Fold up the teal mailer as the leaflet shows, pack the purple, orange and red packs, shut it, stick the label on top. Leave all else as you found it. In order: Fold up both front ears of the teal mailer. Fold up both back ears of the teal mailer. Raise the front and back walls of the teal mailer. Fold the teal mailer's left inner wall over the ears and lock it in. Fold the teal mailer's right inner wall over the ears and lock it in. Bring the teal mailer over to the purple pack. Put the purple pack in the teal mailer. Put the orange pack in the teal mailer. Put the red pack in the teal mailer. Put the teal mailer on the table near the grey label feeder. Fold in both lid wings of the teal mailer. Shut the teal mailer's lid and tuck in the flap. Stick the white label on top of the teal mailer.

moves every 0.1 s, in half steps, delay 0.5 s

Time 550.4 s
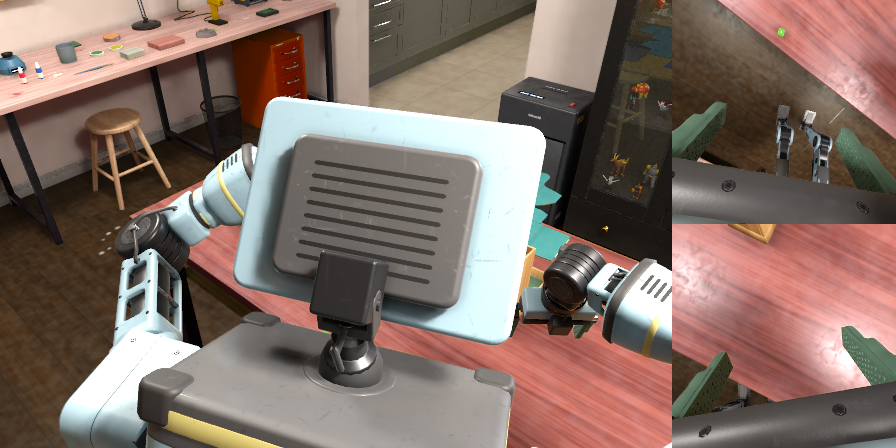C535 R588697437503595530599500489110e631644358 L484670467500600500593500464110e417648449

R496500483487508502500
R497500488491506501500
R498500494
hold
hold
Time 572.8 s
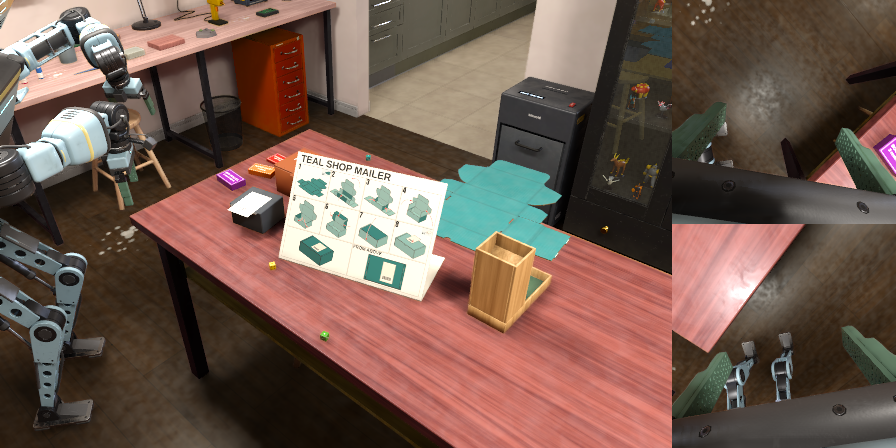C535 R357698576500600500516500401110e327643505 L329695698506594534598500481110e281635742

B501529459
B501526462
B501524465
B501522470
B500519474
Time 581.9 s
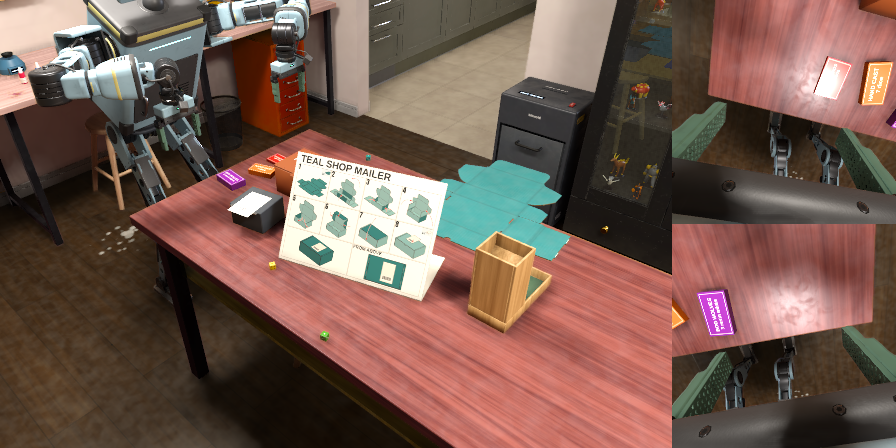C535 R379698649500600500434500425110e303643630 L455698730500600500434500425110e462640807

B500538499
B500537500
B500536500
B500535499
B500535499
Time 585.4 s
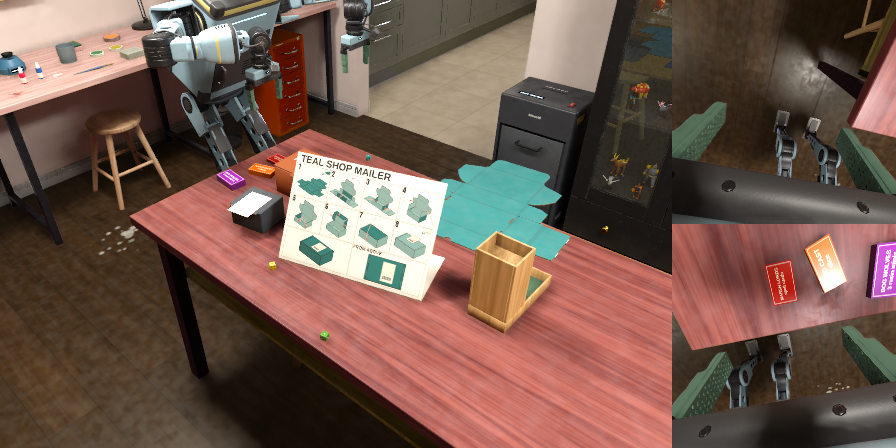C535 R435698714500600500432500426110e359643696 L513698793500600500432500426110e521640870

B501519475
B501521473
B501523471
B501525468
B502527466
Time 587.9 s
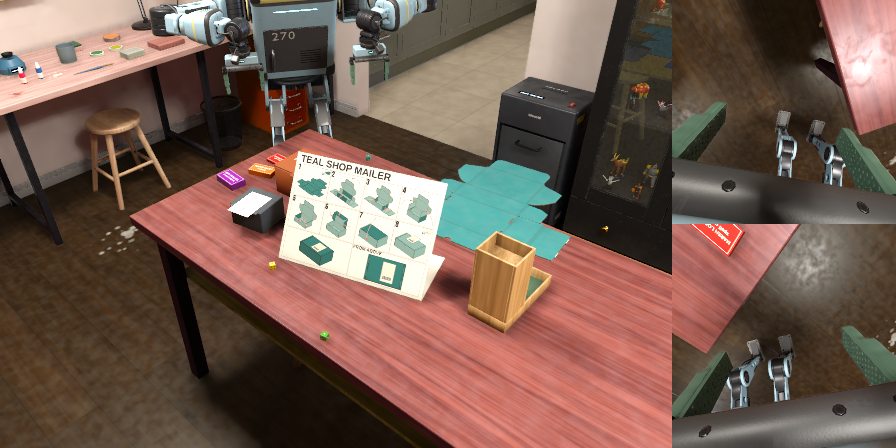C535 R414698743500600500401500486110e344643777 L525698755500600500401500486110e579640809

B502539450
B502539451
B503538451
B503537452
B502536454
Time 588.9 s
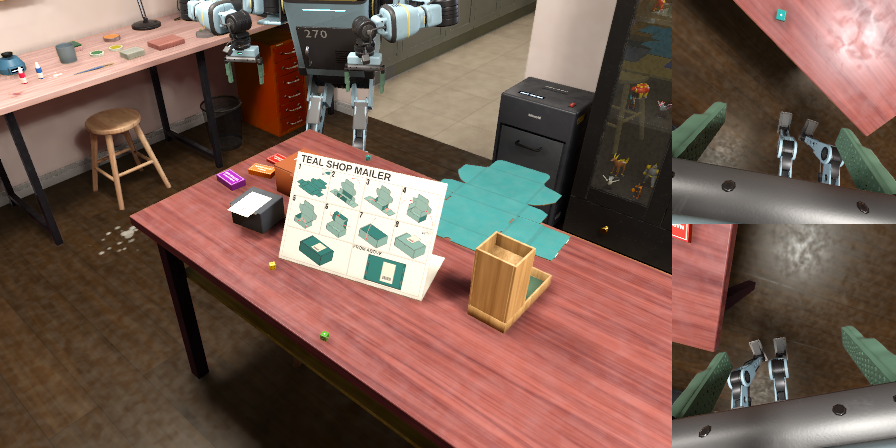C535 R413698764500600500403500524110e360643822 L520698733500600500403500524110e590640763

B501529463
B501528465
B501526467
B501524469
B501523471
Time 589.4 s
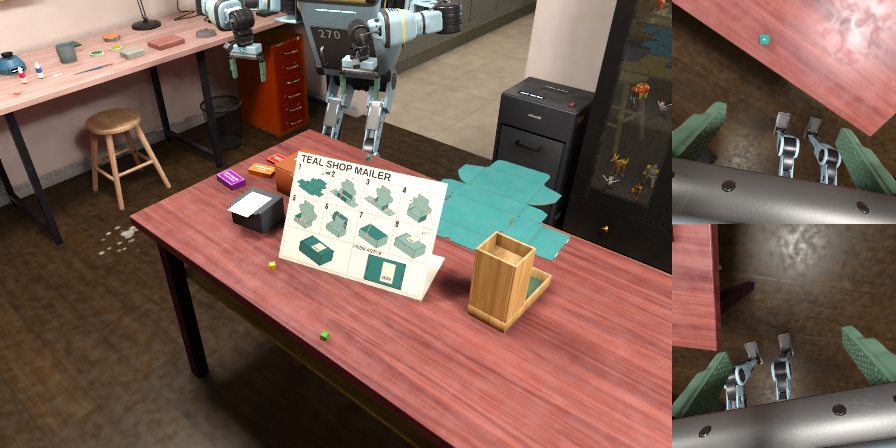C535 R414698772500600500408500540110e372643838 L515698725500600500408500540110e589640742

B501521473
B501519475
B501517478
B501515481
B501513483
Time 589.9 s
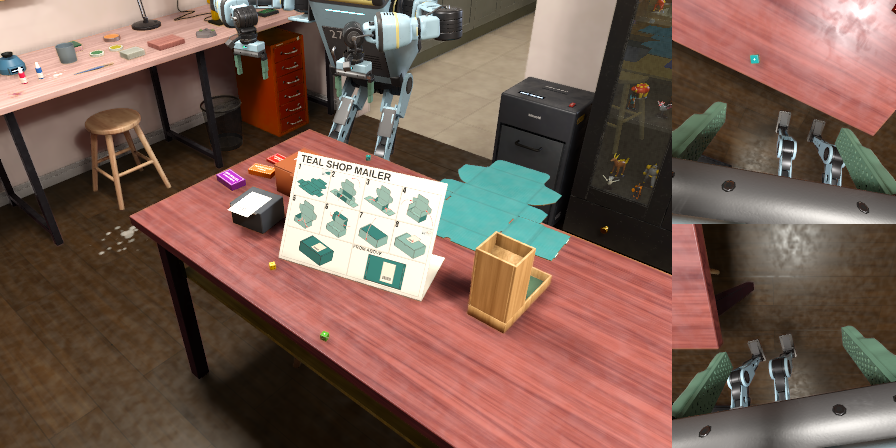C535 R417698779500600500414500551110e384643850 L510698719500600500414500551110e586640726

B500511486
B500510488
B500507491
B500505494
B500503496
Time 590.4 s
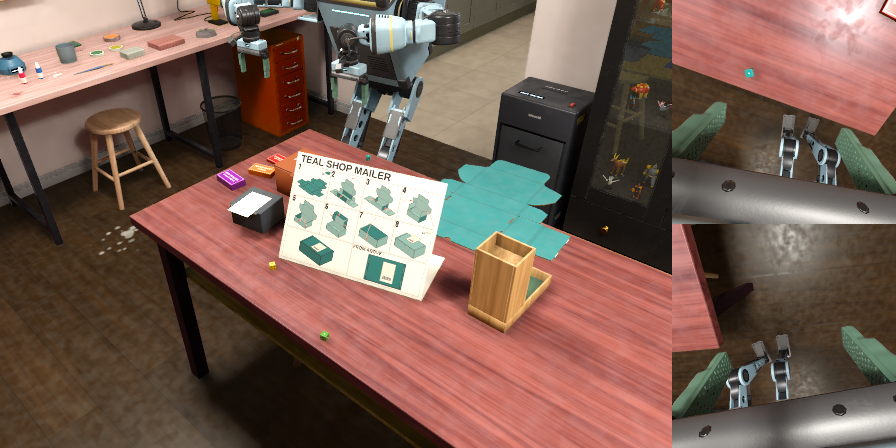C535 R419698784500600500419500559110e392643857 L506698715500600500419500559110e583640715

hold
B500502500
B500506501
B500511500
B500515500
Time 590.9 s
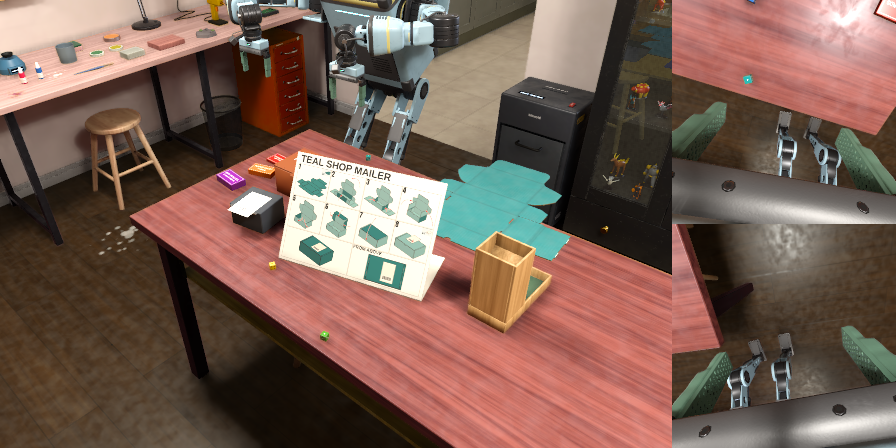C535 R420698785500600500422500562110e396643860 L505698713500600500422500562110e581640711

B501518501
B501521501
B500524500
B500527500
B501530501
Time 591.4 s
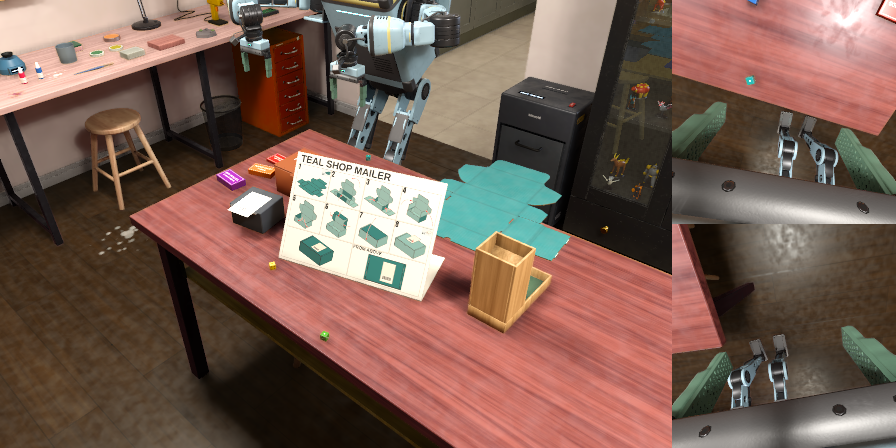C535 R421698784500600500422500562110e399643859 L506698712500600500422500563110e583640709

B501532501
B500534501
B500536501
B501537501
B501538501
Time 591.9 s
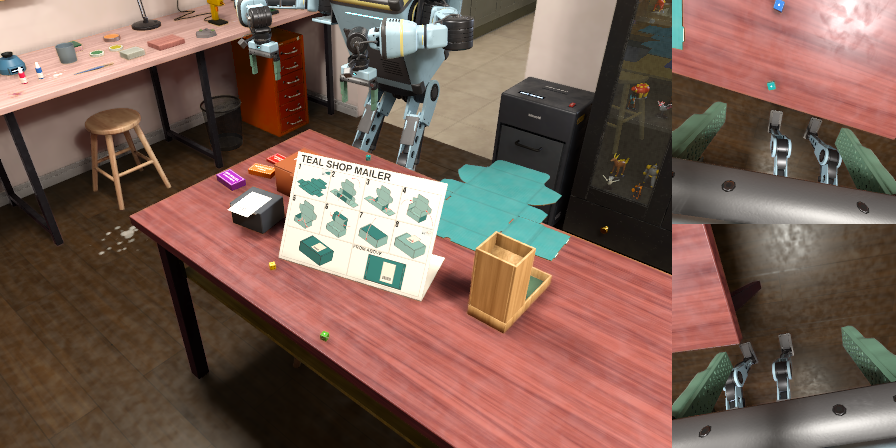C535 R431698776500600500422500562110e408643851 L516698704500600500422500562110e592640701

B501539501
B500538501
B500538501
B501537501
B501536501
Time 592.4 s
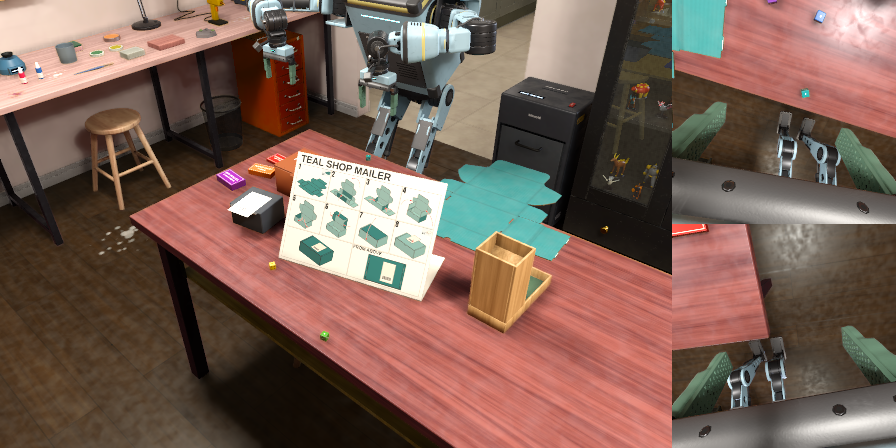C535 R446698764500600500422500562110e422643838 L531698692500600500422500562110e607640689

B501534501
B500532501
B500530500
B500527500
B501524501
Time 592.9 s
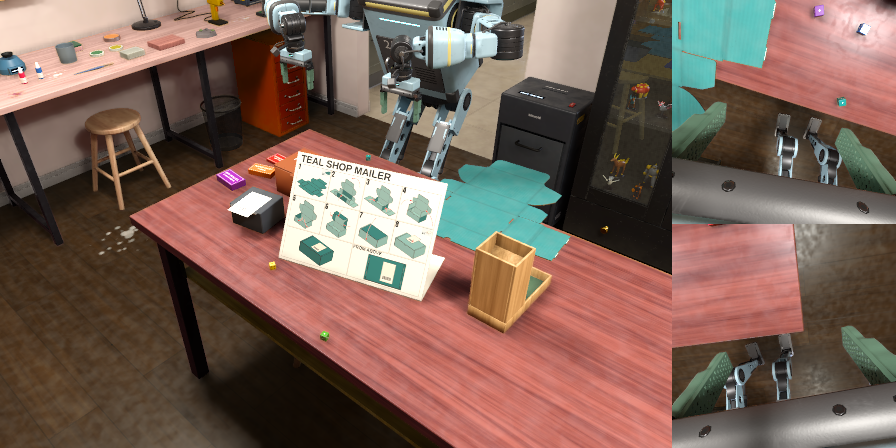C535 R462698750500600500421500562110e438643825 L548698678500600500421500562110e624640676

B501521501
B500518500
B500514500
B500510500
B500506500
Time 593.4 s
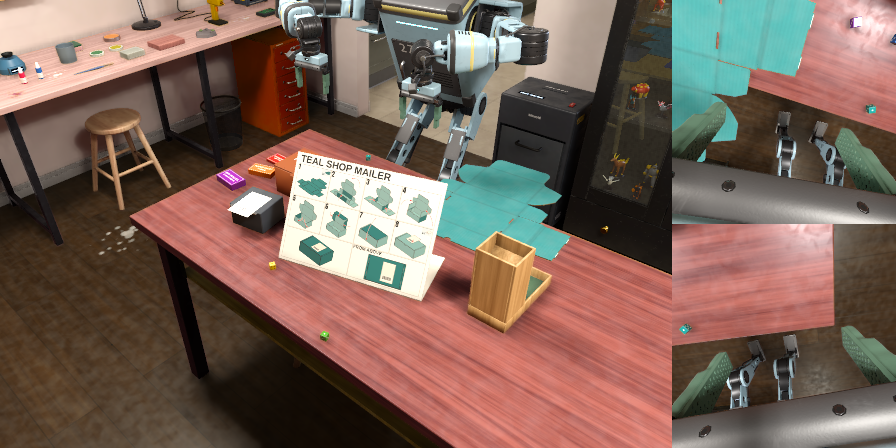C535 R476698739500600500421500562110e452643814 L561698667500600500421500562110e638640666

B500503500
hold
hold
hold
B500502500
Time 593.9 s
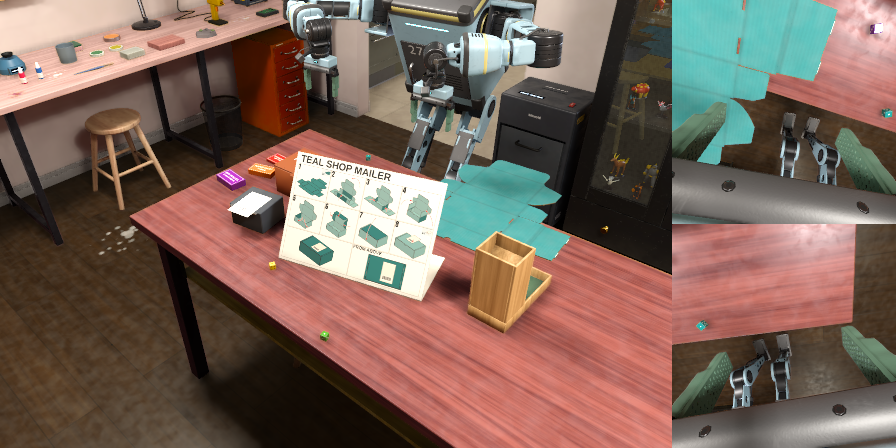C535 R483698733500600500421500561110e459643808 L569698662499600500421500562110e645640660

B501504500
B502507500
B503510500
B504513499
B505516499
B506519499
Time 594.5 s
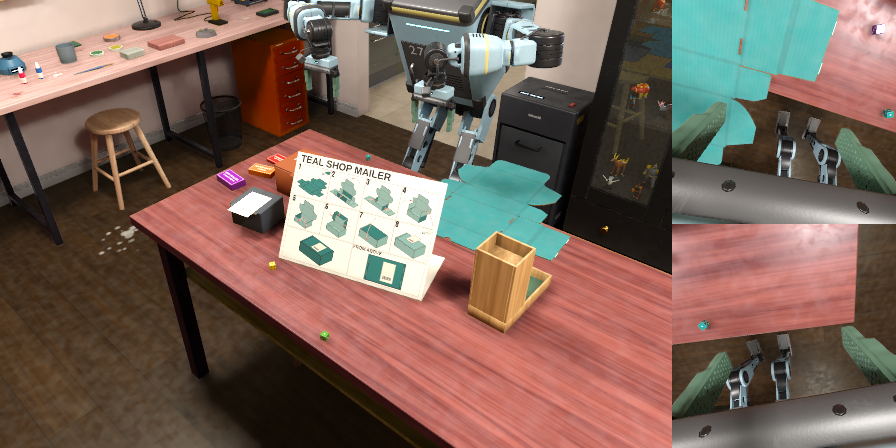C535 R484698733500600500421500561110e460643807 L569698661500600500421500562110e646640659

B506522499
B507524499
B507526499
B508528499
B509531499
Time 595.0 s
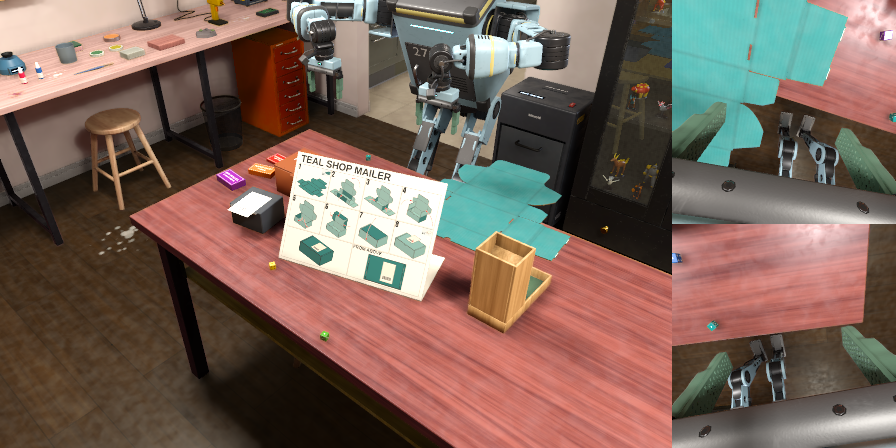C535 R487698728500600500421500562110e463643802 L572698656500600500421500562110e649640654

B510533499
B510534499
B510535498
B510536498
B511537498
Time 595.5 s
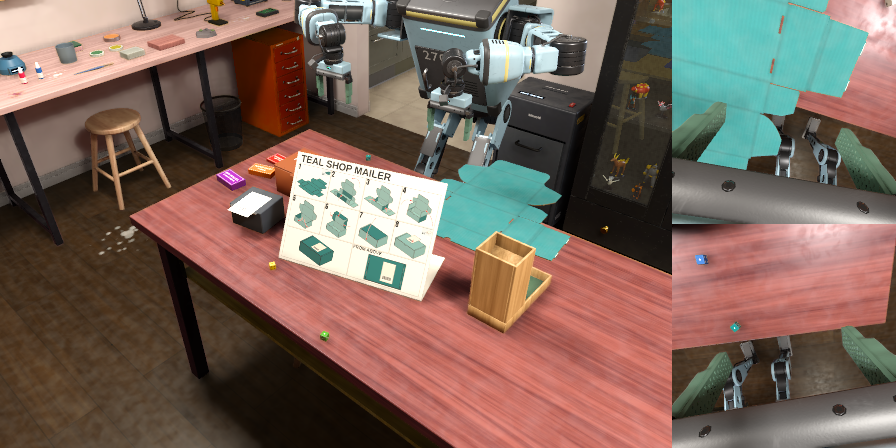C535 R495698717500600500421500562110e472643791 L580698645500600500422500562110e657640643

B511539499
B511539499
B511539498
B512539498
B512539498
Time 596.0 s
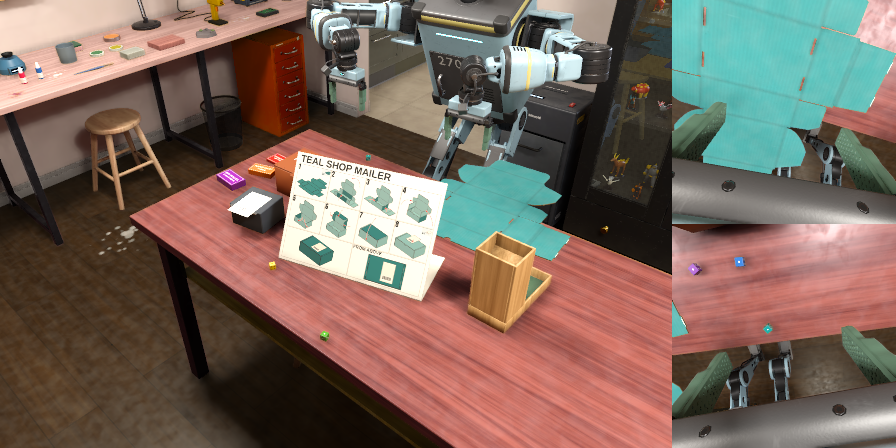C535 R506698701500600500422500562110e483643776 L591698629500600500422500562110e668640626

B511539499
B511538499
B511537499
B510536498
B510535498
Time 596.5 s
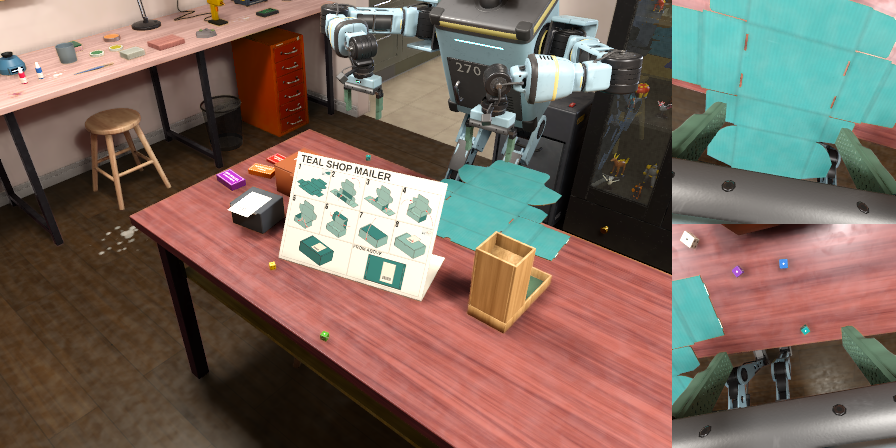C535 R519698684500600500422500563110e496643759 L603698611500600500422500563110e680640608

B510533499
B509531499
B508529499
B508528499
B507525499
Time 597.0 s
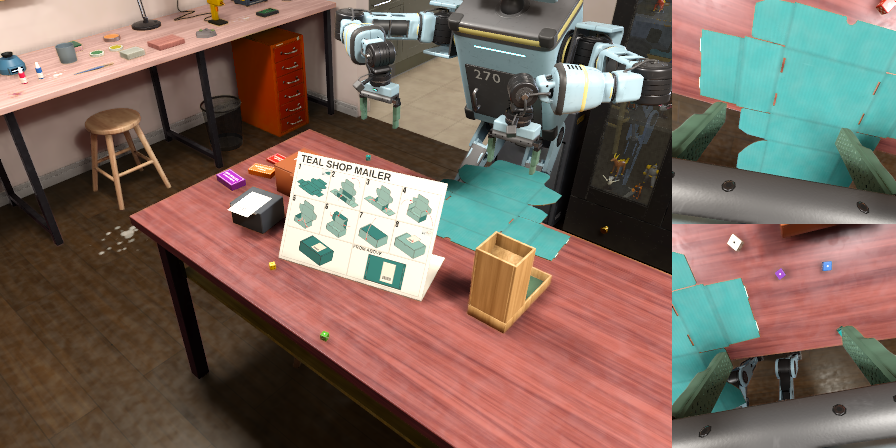C535 R531698667500600500423500563110e508643742 L615698594500600500423500563110e691640590

B506522499
B506520499
B505517499
B504515499
B504512500
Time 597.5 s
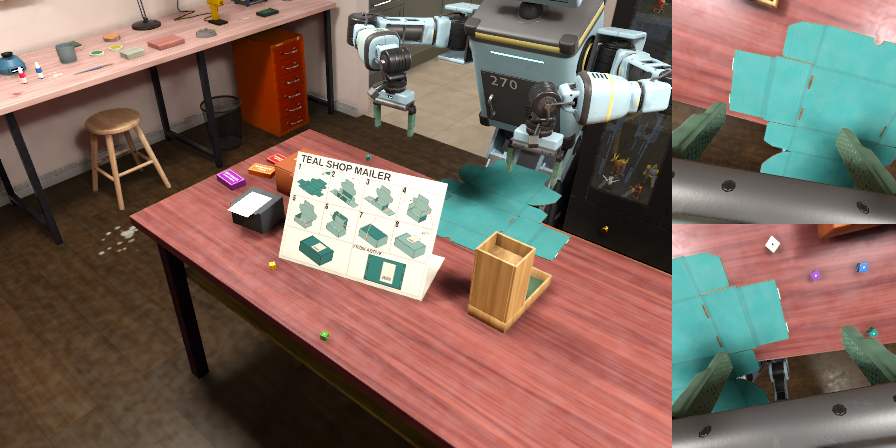C535 R541698653500600500423500564110e519643728 L624698579500600500423500564110e701640575

B503509500
B501505500
hold
hold
hold
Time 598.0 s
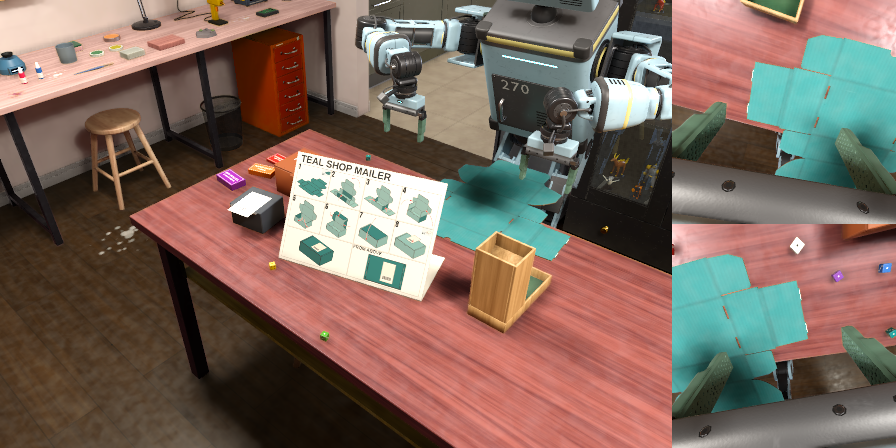C535 R547698644500600500423500564110e525643720 L630698570500600500423500564110e706640566

hold
hold
hold
hold
R497518488500500500480 L491518494500500500480
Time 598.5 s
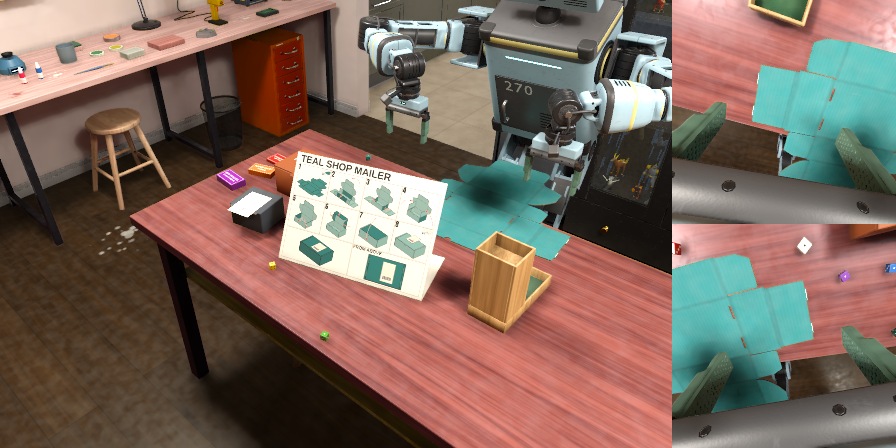C535 R548698642500600500423500564110e526643717 L631698568500600500423500564110e708640564

R490538475501500502460 L483536490499500498461
R489546469 L479546487
R489544469501500502460 L479544487499500498464
R490544471501500502472 L479542487
R490544471501498502467 L478542489499500498473
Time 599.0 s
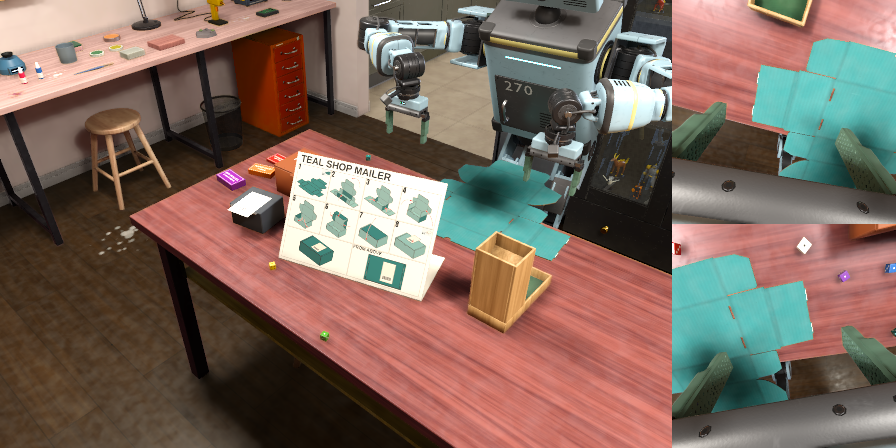C535 R548698642500600500423500564110e526643717 L631698568499600500423500564109e708640564

R490544471 L479544487
R490544471501500502474 L479544487499500498474e472514502
R490550471 L479550487
R490556471499500503483e510520469 L479556487497500499483
R491570477e510528472 L484572491
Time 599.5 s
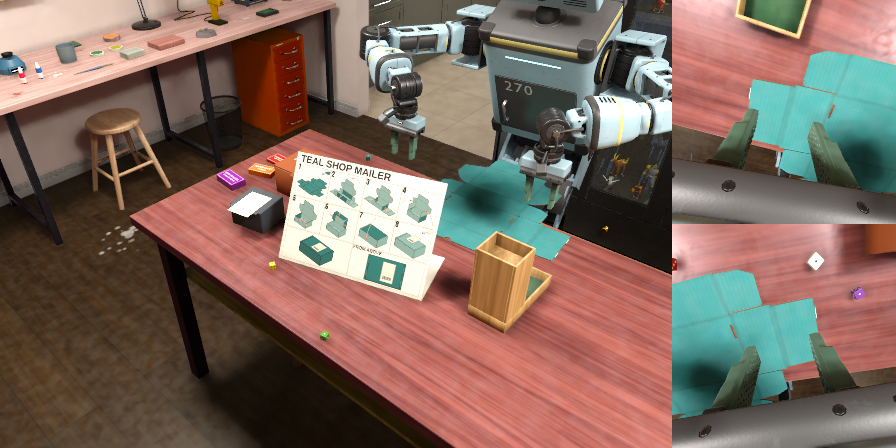C535 R545711634499600501423499564043e527648710 L625710565501600499423501564044e702645564

R492580481e510536476 L488580493
R496586491500500500500 L495584496
R499576498 L497576499
R501548502 L500548500
hold
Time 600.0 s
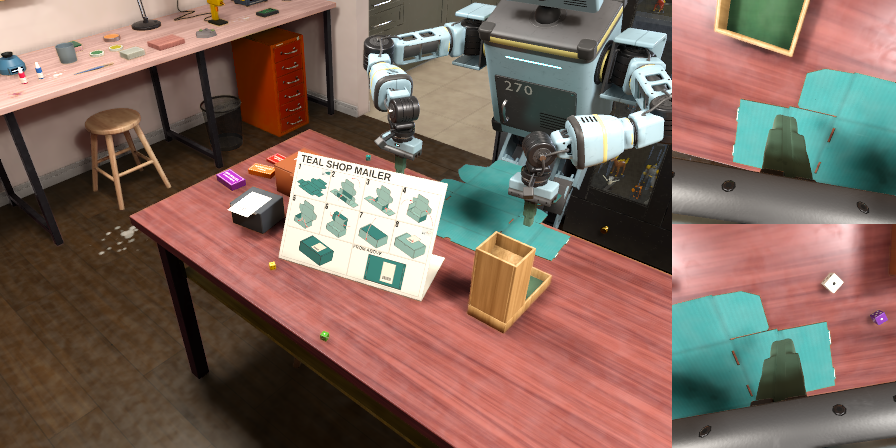C535 R543725626498600502423497563000e530654701 L620724561503600498423503564000e694651564

hold
hold
R501526497 L499526498
R501550494 L499550498e487520506
R501550497 L499550498
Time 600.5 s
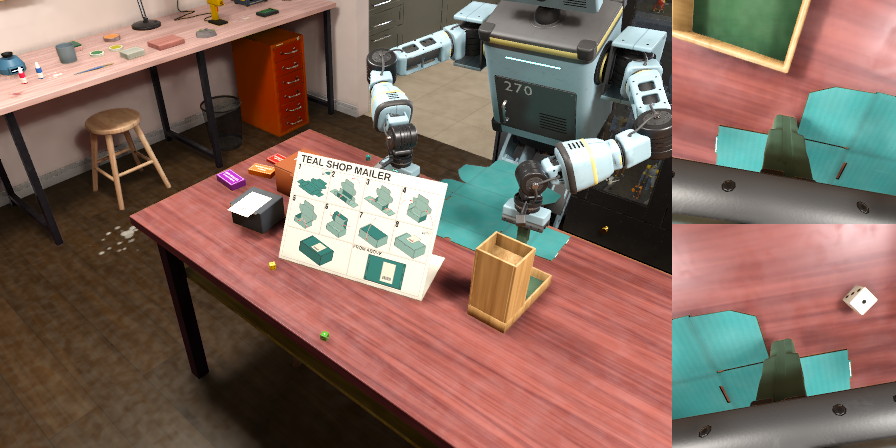C535 R542743624498600502423497563000e532664697 L619742561503600498423504564000e689661566

R499532498 L499530498
R501518502 L501516502
L501512502
R501512502
hold
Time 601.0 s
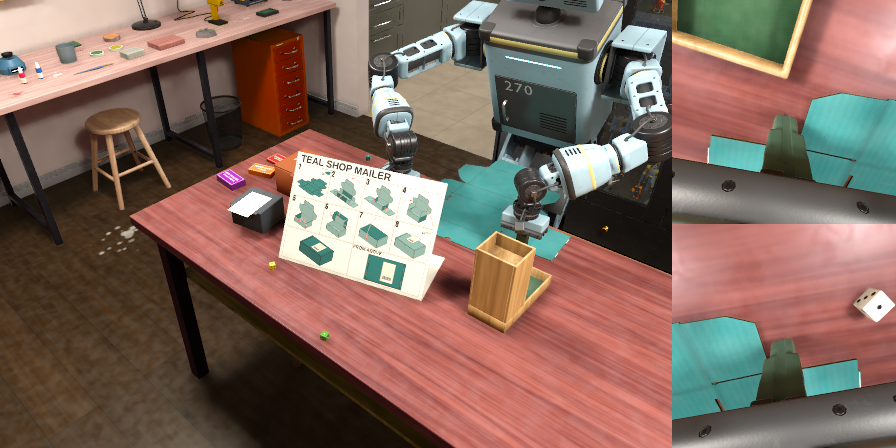C535 R542749624498600502423497563000e533667695 L618749560503600498423503564000e688664566

R503512501 L499512503
R510508493 L491508508
R520506487 L482504517
R522504485 L481504518
R515502490 L490502507
R508494494499500498500 L493492504502498503500
R507482496498500497500 L493482504503498505500
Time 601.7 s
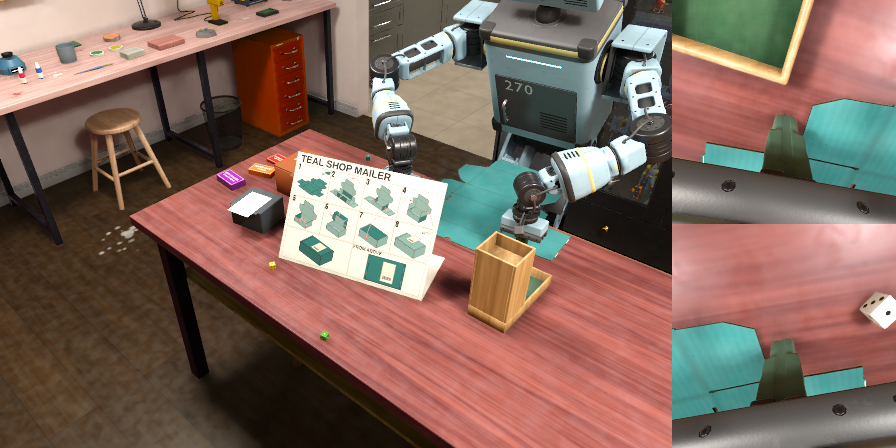C535 R542751623498600502423497563000e534668695 L618750560502600498423503564000e687665567

R507470493494500495500 L492470506504500507500
R510464490493500493500e491480508 L490466510504502507500
R515462487494500492500 L485462513507500507500
R515468487494500492500 L485466513507500507500
R497492502 L503492498e515492497
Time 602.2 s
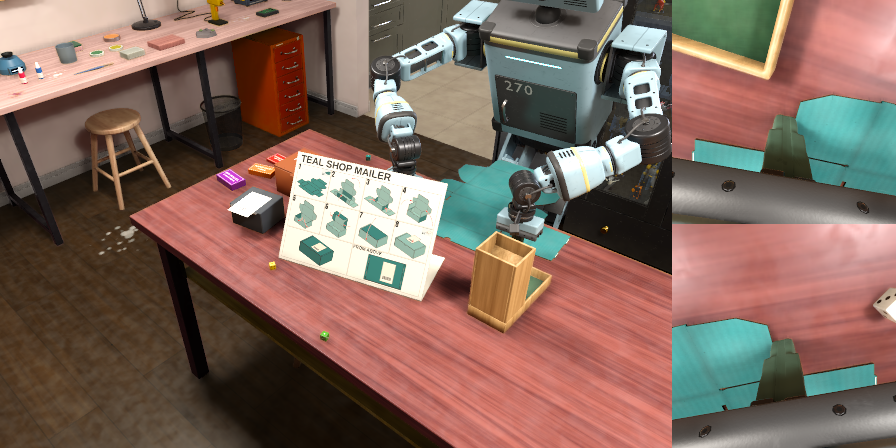C535 R544750622497600502423496563000e535669693 L616750562503600498423504563000e685665567

R477522520499500498500 L524522481501500502500e519502497
R478542517502500503500 L522542483498500497500
R493546504504500507500 L507546496497500495500
R507526493501500502500 L492526506499500498500
R515502490494500495500 L487502509504500507500
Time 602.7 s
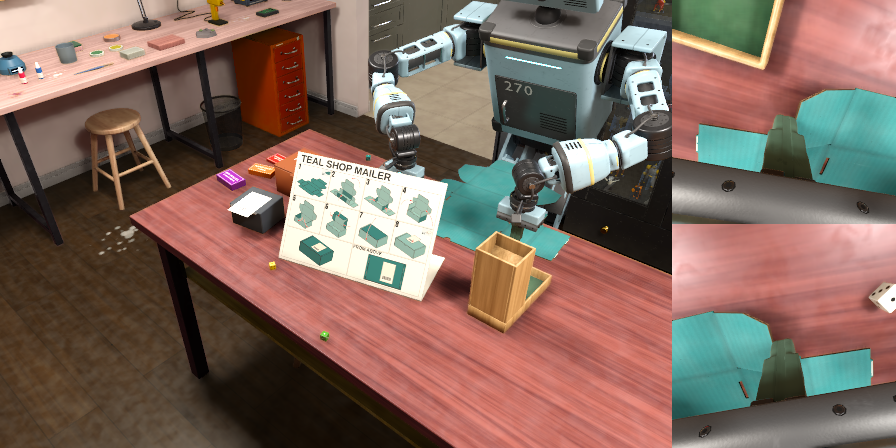C535 R546742620502600498423503563000e533665695 L614741564498600502422497563000e688662566

R515484490482500481500 L487486513516500520500
R515476490473500467500 L487478513527500533500
R522470483469498461500 L477470520531500539500
R531468474470498463500e491514537 L467468527530500537500
R545470462480500475500e501504504 L454470539520500525500e506506501
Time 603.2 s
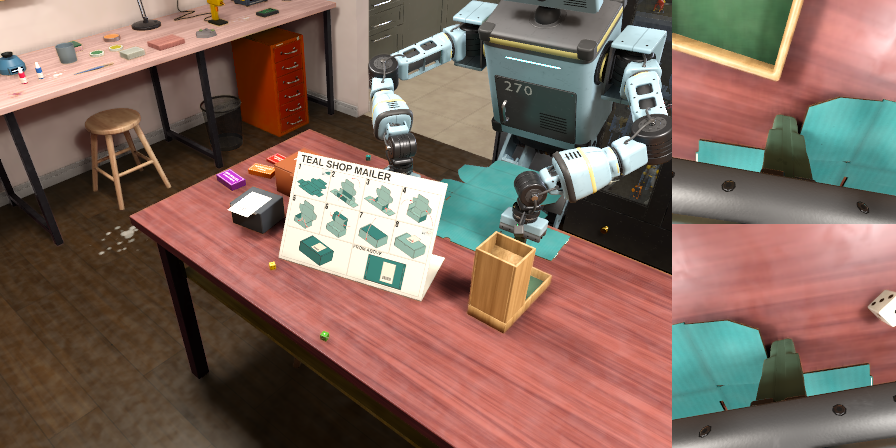C535 R544750622501600500423501563000e533669695 L617749562499600501423499563000e688666566

R553476457 L446476542e472494502
R553484457501500502500 L446482542499500498500e452490504
R549498462504500507500 L450498541496500493500e444496507
R546512461507500510500 L454514539493500493500e442500510
R543526464508500509500 L458526534492500491500
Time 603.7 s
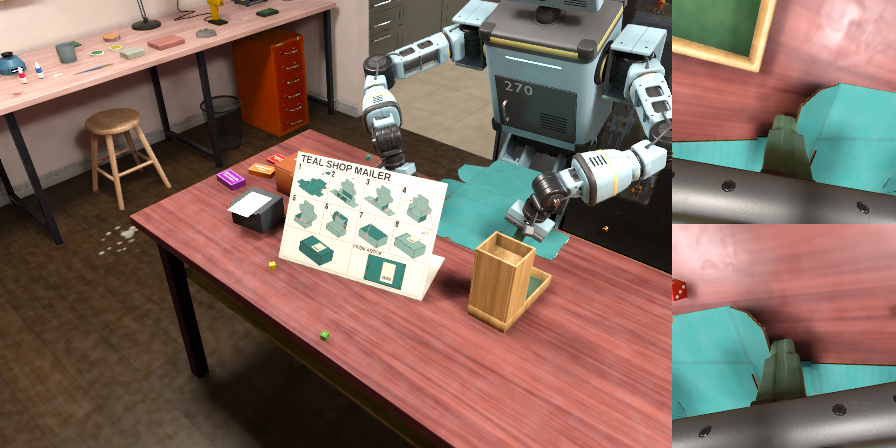C535 R549743618528593477428536559000e530671706 L612743566472593523428464559000e699669565

R536534471507500507500 L466534528493500493500
R525536480503500505500 L474536522497500495500
R514528488 L485528513
R503512498501500502500 L497512502499500498500
R481478515503500505500 L520478484495500496500
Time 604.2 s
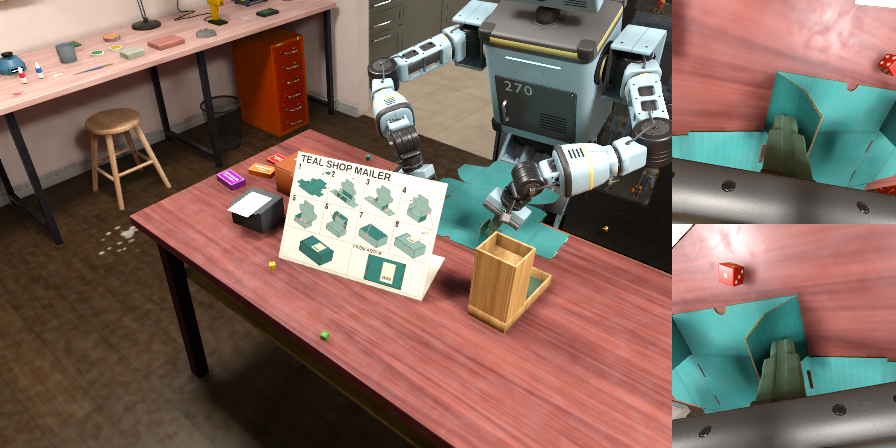C535 R562741607528593477428536559000e534671695 L598740577472593523428464559000e687668567

R457450536507500510500 L546448464490500490500
R438444562513500515500e466448540 L571444452487500485500e545446477
R437458582518500519500e468448549 L592458454484500480500e553448478
R474474600515500519500e468462560 L604474492485500481500e565460482
R520488612512500514500e471476568 L605488540490500485500e569474487
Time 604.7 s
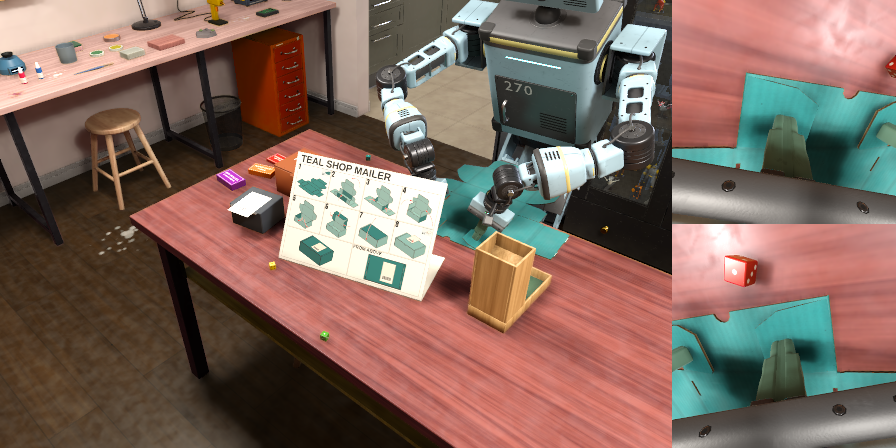C535 R568748603524595481426531560000e539674686 L593747581476595520426469560000e678671570

R544496618510500510500e476484565 L605496566492500488500e566482491
R553498617508500509500e483488560 L604496575493500490500e562486494
R554498615508500509500e487492555 L600498577493500490500e554490497
R554502611508500509500e491498544 L597502575493500490500
R547524598509500506500e497512531 L585524565493500490500
